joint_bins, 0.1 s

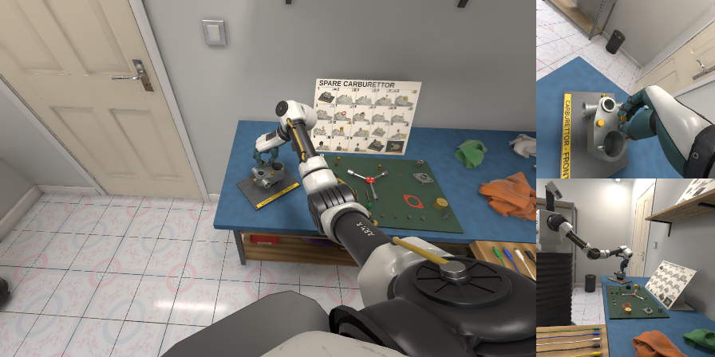R joints 43 18 63 50 -91 -65, 588 -281 106, 3 4 -100, 46 89 4, 5, tips 15 37 124, 24 57 125, 6 56 125, -10 40 62, -21 40 56. Torso joints 395. Base. Head -26 49. Camera 69 -39 694, 58 -28 -76, -43 -90 0

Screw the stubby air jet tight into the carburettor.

114 125 149 109 144 167 0 128 128 128 128 128 128 128 128 128 128 128 126 128 128 127 128 128 128 128 128 128
